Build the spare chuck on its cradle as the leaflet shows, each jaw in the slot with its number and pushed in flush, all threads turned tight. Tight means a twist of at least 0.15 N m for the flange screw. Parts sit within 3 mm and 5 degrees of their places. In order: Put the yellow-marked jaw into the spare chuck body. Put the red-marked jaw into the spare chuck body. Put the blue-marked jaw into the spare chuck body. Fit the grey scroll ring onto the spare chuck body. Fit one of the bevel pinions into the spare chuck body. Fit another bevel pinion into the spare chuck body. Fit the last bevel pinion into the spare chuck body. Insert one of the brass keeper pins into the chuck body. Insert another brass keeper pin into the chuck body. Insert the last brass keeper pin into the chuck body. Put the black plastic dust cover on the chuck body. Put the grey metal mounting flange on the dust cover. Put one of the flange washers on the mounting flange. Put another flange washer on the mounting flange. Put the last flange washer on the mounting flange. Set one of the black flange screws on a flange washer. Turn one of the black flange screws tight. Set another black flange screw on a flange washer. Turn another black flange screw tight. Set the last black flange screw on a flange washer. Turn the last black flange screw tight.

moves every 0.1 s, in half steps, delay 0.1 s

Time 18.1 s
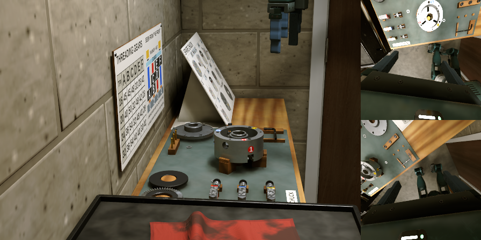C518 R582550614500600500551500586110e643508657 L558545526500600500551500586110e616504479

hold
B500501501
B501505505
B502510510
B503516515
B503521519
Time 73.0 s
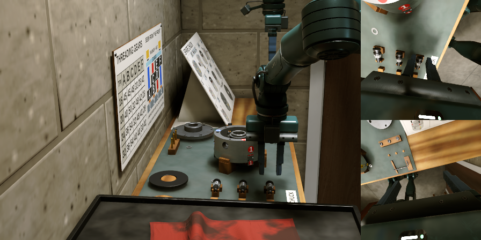C518 R570567624500600500517500599110e636524659 L548615506500600500599500485027e557524440

L498530499
L498518499
L500510500
hold
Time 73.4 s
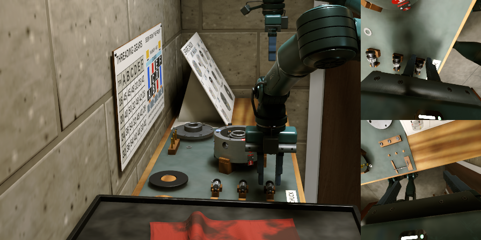C518 R570567624500600500517500599110e636524659 L548620506500600500599500485027e556527441

hold
L500498500500500500484
hold
hold
hold
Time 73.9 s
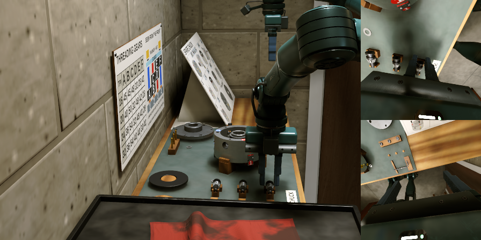C518 R570567624500600500517500599110e636524659 L548620506500600500599500485017e556527441

hold
hold
L501482503500504500500
L504464509500512500500e504474500
L515462526500536500500e498474520
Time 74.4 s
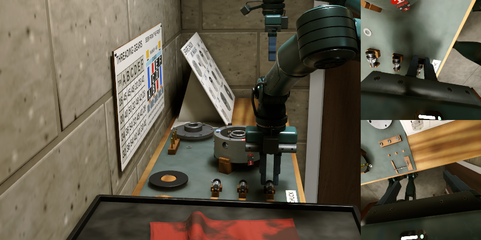C518 R570567624500600500517500599110e636524659 L548617507500600500598500483016e557525441

L525470546498560499500e490482535
L534478559498578499500e484492550
L537482566500588500500e484494559
L538486568501592498500e485494565
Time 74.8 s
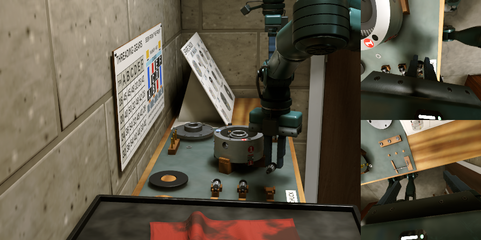C518 R570567624500600500517500599110e636524659 L554611517500600499579500439016e554522452

L538486568501592498500e489498567
L538486568500592500500e491502568
L536486567500590500500e493502567
L525488559501578498500e496504557
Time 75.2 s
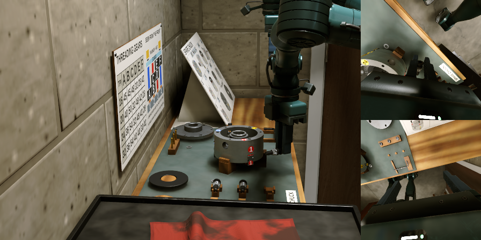C518 R570567624500600500517500599110e636524659 L562607532500600499521499402016e552522467

L509490546503558499500e500502538
L502494526502532501500e500500521
L501498507500510500500
hold
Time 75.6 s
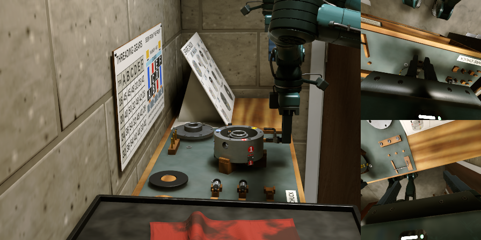C518 R570567624500600500517500599110e636525659 L565606541500600500485500401016e551522472

hold
hold
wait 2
L493500501
L486498501
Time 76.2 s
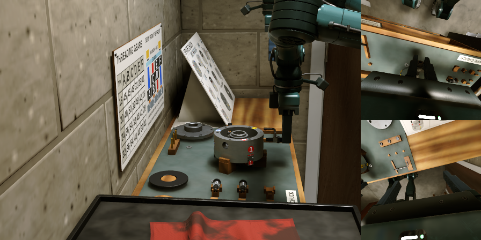C518 R570567624500600500517500599110e636525659 L564606540500600500485500401016e551522472

L476498503
L468500505
L467500507
L470498504
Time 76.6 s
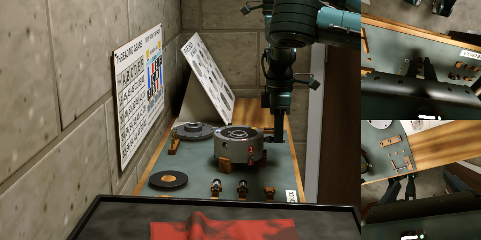C518 R570567624500600500517500599110e636525659 L558606541501600500485500401016e551524471

L476498503
L480500503
L485500503
L492500502
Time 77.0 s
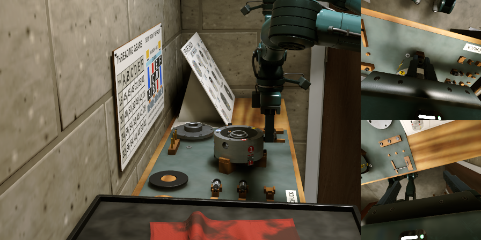C518 R570567624500600500517500599110e636525659 L553606542500600500485500401016e551525471

L497500501
hold
hold
L500500500500500500510
L500500500500500500506
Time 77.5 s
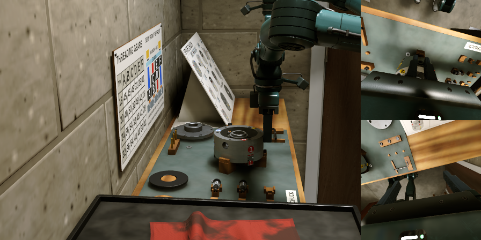C518 R570567624500600500517500599110e636525659 L553606542500600500485500401017e551525472

hold
hold
L504502500
L513504498
L515506497
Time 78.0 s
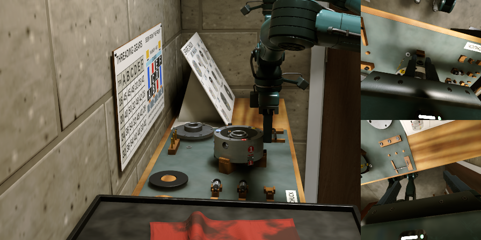C518 R570567624500600500517500599110e636525659 L553606542500600500485500401022e551525472

hold
hold
hold
L500500500500500500477
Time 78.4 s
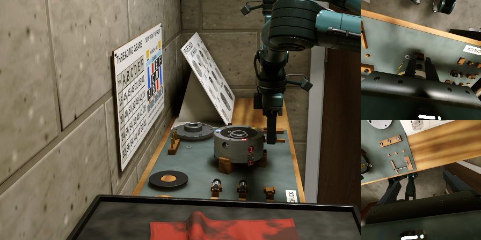C518 R570567624500600500517500599110e636525659 L555607542500600500485500401022e551525471

hold
hold
hold
hold
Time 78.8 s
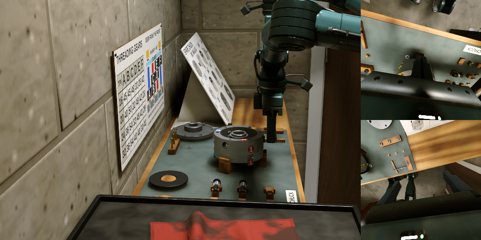C518 R570567624500600500517500599110e636525659 L555607542500600500485500401000e551525471

hold
L497500501
L493500501
L490500501
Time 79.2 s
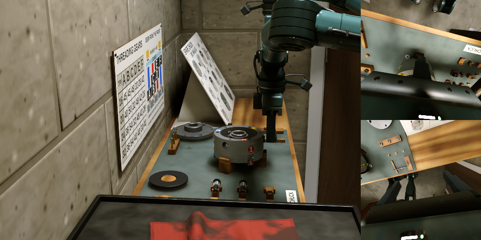C518 R570567624500600500517500599110e636525659 L554607542500600500485500401000e551525471

L487500502
L492500502
hold
hold
L507490499e503484499
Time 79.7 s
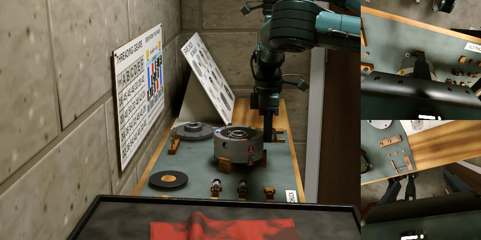C518 R570567624500600500517500599110e636525659 L553607542501600500485500401000e551525472

L516478495502496501534
L514462487500486500500
L499454477500472500500
L475466457500444500500
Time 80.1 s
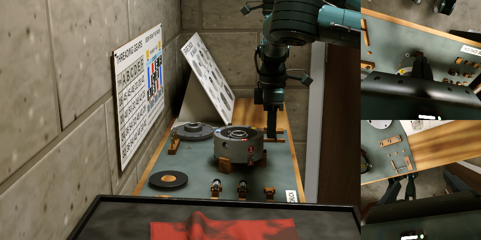C518 R570567624500600500517500599110e636524659 L555600540500600500493500400013e552520468

L456484438500414500500e511480438
L447496426500400500500e514484432
L446500423500396500500e515490435
L445502425500394500500e516492441
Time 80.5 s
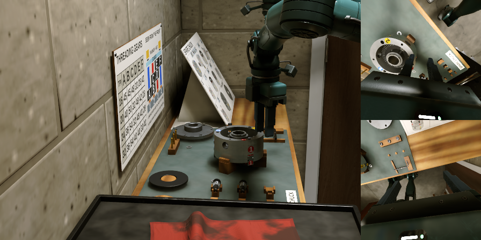C518 R570567624500600500517500599110e636524659 L546597526500600501554500416034e555517454

L447504426500398500500
L455514437498414499500
L467528452498434499500
L480546471499458502500
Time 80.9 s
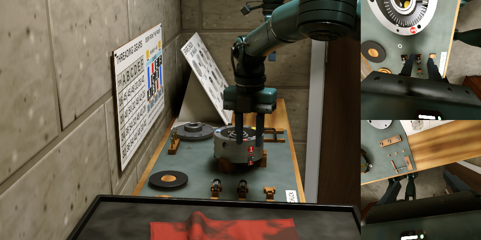C518 R570567624500600500517500599110e636525659 L535600511501600500596499471034e557518444

L489556487499480502500e493518505
L497548496
L500532500
L500516500500500500500
